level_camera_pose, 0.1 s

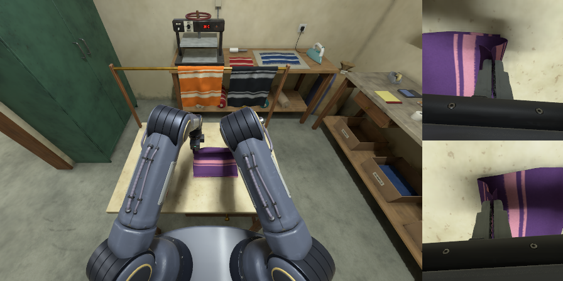R 123 698 534, 0 100 8, -1 8 -100, 3. L -81 711 538, -1 100 9, 0 -9 100, 2. Base. Head 0 50. Camera 1599, 0 77 64, 100 0 0
R531675383500600508499508400003 L480678385499600509500491600002 B500500500 E500500

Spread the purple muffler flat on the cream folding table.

R531678380500600507499507400006 L480681381499600507500493600005
